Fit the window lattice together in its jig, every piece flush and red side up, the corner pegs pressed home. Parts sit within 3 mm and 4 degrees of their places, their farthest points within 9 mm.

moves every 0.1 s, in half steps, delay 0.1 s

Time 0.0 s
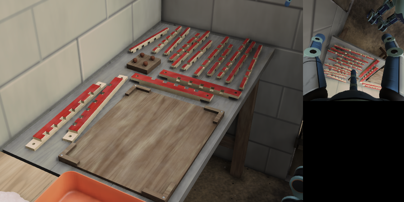C535 R655652626500600499448500415142t500418647i571541647m429541647e667571542

hold
R500506500
R500520500e499518502
R500534500e497536501
R501538498e497544498
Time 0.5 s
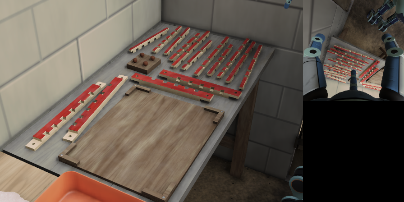C535 R655654626500600499448500415142t500418647i571541647m429541647e667573542

R500530500e497534498
R499516502e498518499
hold
hold
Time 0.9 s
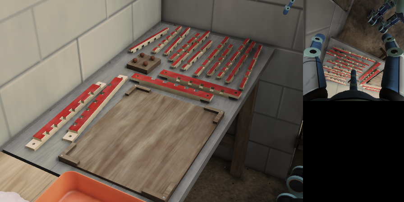C535 R655661626500600499448500415142t500418647i571541647m429541647e667580542

hold
B504502500
B511506500
B521511501
B531516501
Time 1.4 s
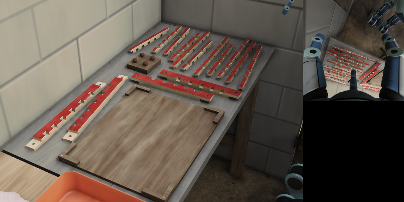C535 R653661626500600499448499415142t500418647i571541647m429541647e665580542

B539521501
B546525502
B551528502
B556530502
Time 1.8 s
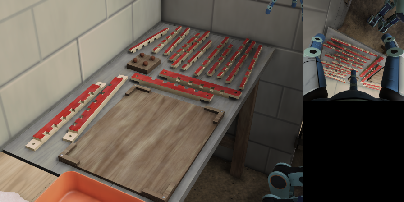C535 R634661627500600499448499414142t500418647i571541647m429541647e646580543

B558531502
B559531502
B558531502
B556530502
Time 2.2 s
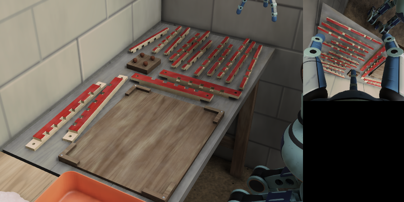C535 R605661628500600499449500414142t500418647i571541647m429541647e618580544

B552528502
B547525502
B540521501
B533517501
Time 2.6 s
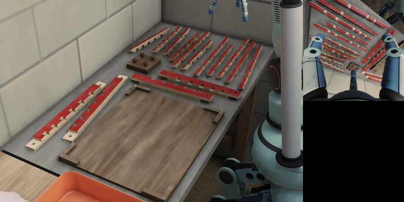C535 R578661629501600499449500414142t500418647i571541647m429541647e592580545

R503500499 B523513501
B514508501
hold
hold
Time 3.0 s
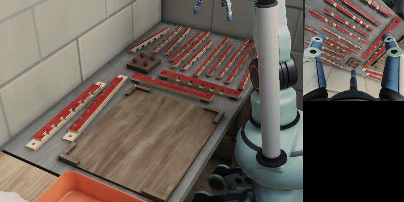C535 R565661630501600499450500414142t500418647i571541647m429541647e579580546

hold
hold
hold
hold
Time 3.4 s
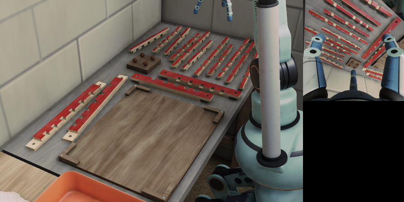C535 R566661630500600499450500414142t500418647i571541647m429541647e579580546

hold
R477506487500508500500t500507500i494497500m506497500
R452514471500514500500t500512500i490494500m510494500
R433520460500520500500t500511500i490494500m510494500
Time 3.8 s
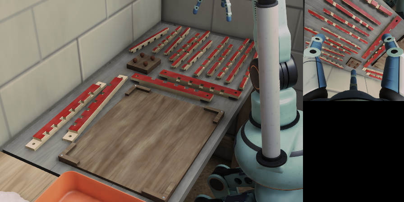C535 R564661629500600499448500415142t500420647i569540647m431540647e579580545

R422524454500524500500t500509499i491495499m509495499
R415526448499528502500t500506500i491495500m509495500
R411526446499528502500t500505500i490495500m510495500
R413526447499528502500t500505500i490494500m510494500
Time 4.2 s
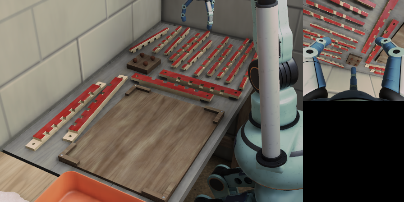C535 R548666619501600500434500425115t500434647i556532647m444532647e578579542

R412526448499528502500t500507500i490494500m510494500
R410526447499528502500t500508500i490494500m510494500
R410526447499528502500t500508500i490494500m510494500
R410526447499528502500t500508500i491495500m509495500
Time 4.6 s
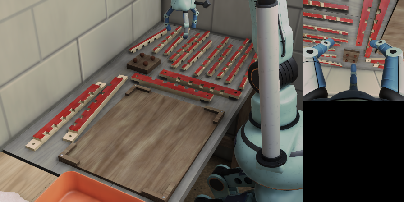C535 R528672608501600500420501441092t500441647i544526647m456526647e576580542

R412526448499528502500t500508500i496497500m504497500
R412528448499528502500t500509500i497498500m503498500
R412528448499528502500i499499500m501499500
R410526447499528502500t500507499i488493497m512493497
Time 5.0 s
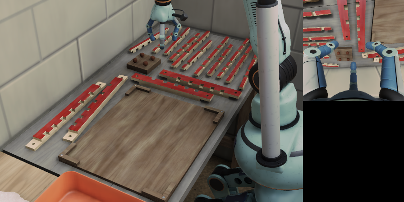C535 R509678597501600500409501459073t500452647i537521647m463521647e570582545

R410526447499528502500t500504500i499500500m501500500
R410528447499528502500t500510498i489494497m511494497
R412528448499528502500t500502500i505503501m495503501
R410526447499528502500
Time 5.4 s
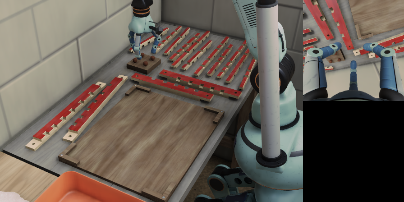C535 R490684585501600500402501479059t500459646i531518646m469518646e559586547

R410526447499528502500t500497501
R412526448499528502500
R412526448499528502500
R412528448499528502500
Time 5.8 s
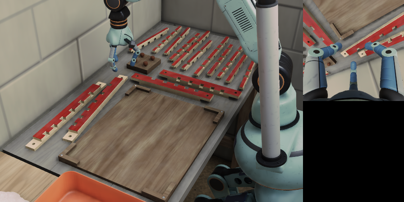C535 R470689574501600500400501500065t500459646i535520647m465520647e546594548

R412528448499528502500
R412526448499528502500
R412526448499528502500
R412528448499528502500
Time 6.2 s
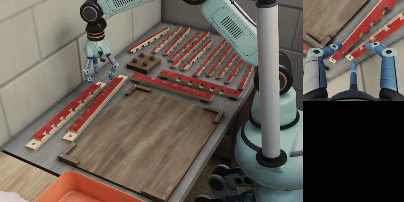C535 R451695563501600500402501521066t500459646i535520647m465520647e531606546

R414528449499526502500
R422532454499524502500
R435540461501522503500
R458544477501516503500
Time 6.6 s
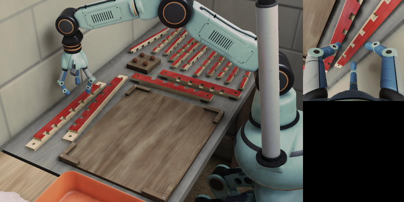C535 R432701552501600499408501540066t500459646i535520647m465520647e516623542

R481542489
R496528500499502502500
R500516500
R500508500500500500500
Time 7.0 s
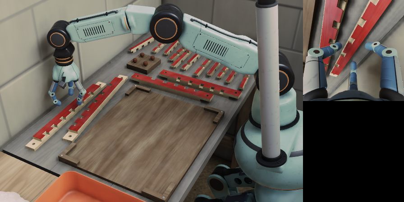C535 R426710549500600499412501547066t500459646i535520647m465520647e511632540

hold
hold
hold
R497514501
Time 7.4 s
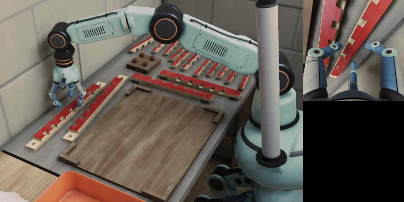C535 R426711549500600499412501547066t500459646i535520647m465520647e511633540

R494526499501500498500
R494532499
R497532498
R500526500
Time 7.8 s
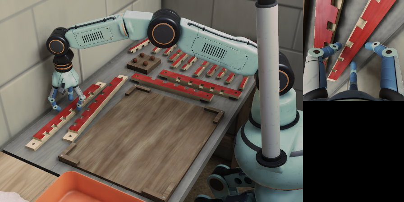C535 R425716549501600500412501547066t500459646i535520647m465520647e510636540

R502520501
R500510500
hold
R500500500
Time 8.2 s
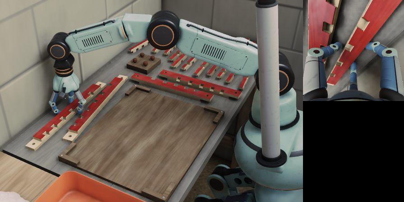C535 R426720549501600500412501547066t500459646i535520647m465520647e509638540

hold
Rt500506500i495497500m505497500
Rt500512500i490494500m510494500
Rt500512500i490494500m510494500
Rt500503499i496498499m504498499
Rt500505498i493496497m507495497
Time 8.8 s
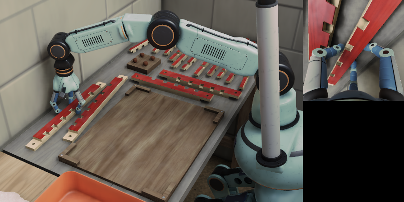C535 R426720549501600500412501547052t500467647i529517647m471517647e509638540

Rt500509496i489492495m512492495
Rt500511497m511492496
Rt500513496i490491496m510491496
Ri492492497m508492497
Ri492491497m507491497
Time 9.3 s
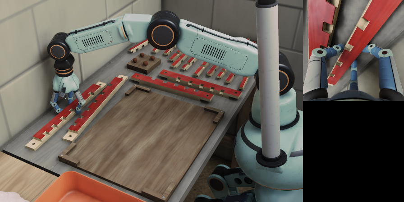C535 R426720549501600500412501547045t500467646i525516645m476516645e509638540

Ri493491497
R500494500
R500470500
R503442499i494490497m506490497
R517422494
R536418486498500499500i490493496m510493496
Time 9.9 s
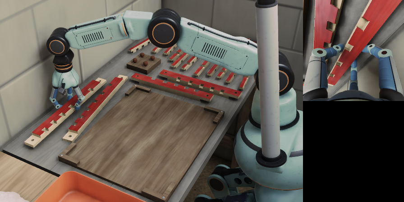C535 R426714549501600500412501547045t500467646i525516645m476516645e510635540

R565440474497502496500
R591472464497502496500
R606492458497502496500
R605498460497502496500i493492497m508491496
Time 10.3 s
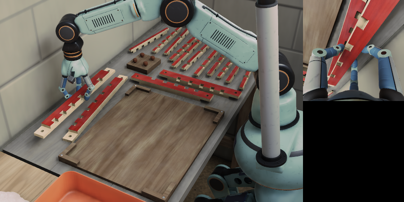C535 R439702544502600499412502548043t500467646i522516645m477517645e521615538

R596510464496502495500
R580522467496502495500
R551534478497502496500i494492497m506491497
R523540492
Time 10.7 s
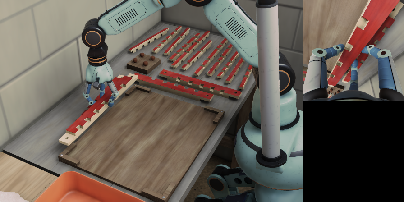C535 R459704535504600497413505549043t500467646i522516645m478516645e534601536

R505532498
R500518500
R500506500
R500502500i494491497m506490497
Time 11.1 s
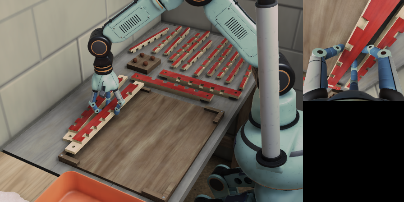C535 R462710534505600496413506549043t500467646i522516645m478516645e533601536

hold
hold
R500500500
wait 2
R500504500i495491497
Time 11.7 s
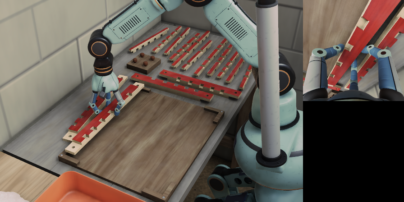C535 R462711534505600496413506549043t500467646i522515645m477516645e533602536

R501508503501500503500
R501510503
R502508501501500503500
R500510500i496491497m505489497
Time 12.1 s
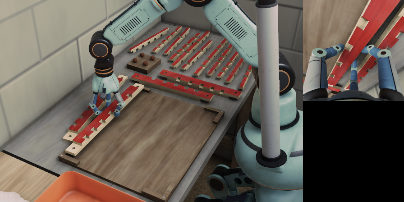C535 R462712534504600497413505549043t500467646i522515645m477516645e533602536

R500510500
R500510500
R500510500
R497510501i492493497m509494497
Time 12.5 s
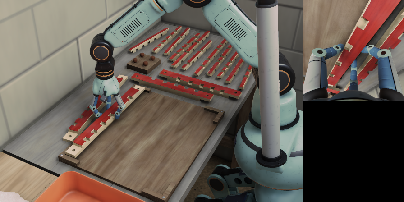C535 R462715534503600497413504549043t500466647i522515645m477515645e532602536

R497510501
R499508502
R499506502
Ri493493497m506492497
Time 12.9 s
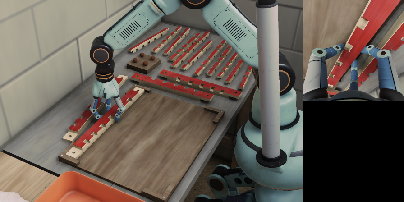C535 R462717534503600497413504549042t500466646i521515645m479515645e531603536

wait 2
Rt500507499i497496499m502496499
R497500501t500501500i500500501m501500500
R496496503t500498500i502501500m498501500
R497490501t500497499i504502500m496502500
R499470502t500495499i509504500m491504500
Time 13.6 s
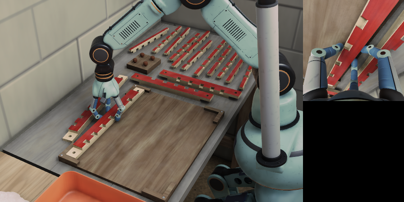C535 R462717535503600497413504549045t500463647i522516645m479516645e531603536

R498450503t500500499i505502501m494502501
R487442523500498500500t500495500i509503501m491504501
R475446545502494501500t500499500m493502501
R461466565502490501500i506502501m494502501
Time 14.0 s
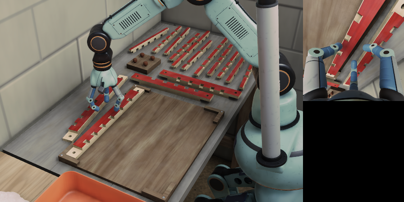C535 R460706538502600497413503548059t500459646i530519646m470519646e534601537

R455490576503488502500
R456510574503490502500
R465522563503492502500m499500500
R479532538502494501500
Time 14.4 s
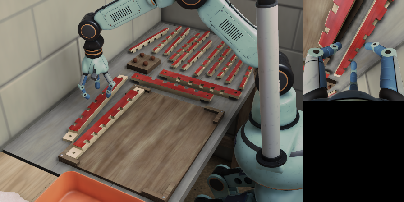C535 R451705554502600499409502541065t500459646i535520647m466521647e530606542

R491536516502496501500
R498528503
R500516500
R500508500
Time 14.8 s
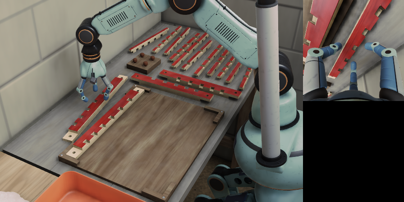C535 R449711557501600500408501539065t500459646i535520647m465520647e526611544

hold
R499502497
hold
R500500500
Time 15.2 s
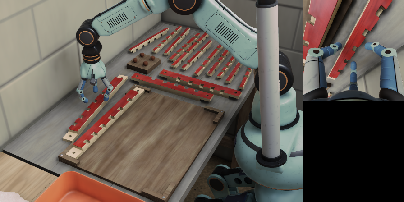C535 R449712557501600500408501539065t500459646i535520647m465520647e526611544

hold
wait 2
R500512500
R499522502
R499526502
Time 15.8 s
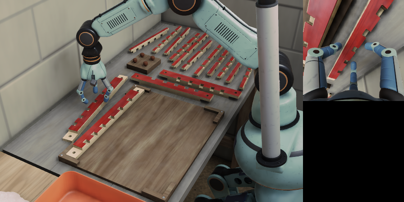C535 R449714557501600500408501539065t500459646i535520647m465520647e525611544

R500524500
R502520501
R500516500
R500510500
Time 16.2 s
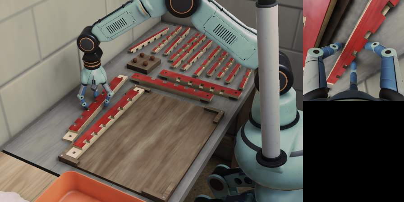C535 R449718557501600500408501539065t500459646i535520647m465520647e524614545

hold
hold
hold
Rt500511500i490494500m510494500
hold
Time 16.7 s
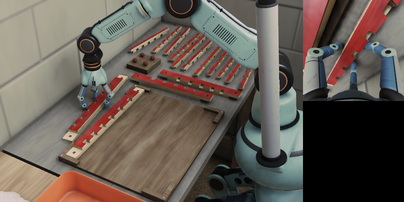C535 R449719557501600500408501539065t500459646i534520647m465520647e523614545

Rt500508500i494496499m507496500
Rt500502499i496497498m503498498
Rt500506497i492494496m508494496
Rt500510496i487491495m512492495
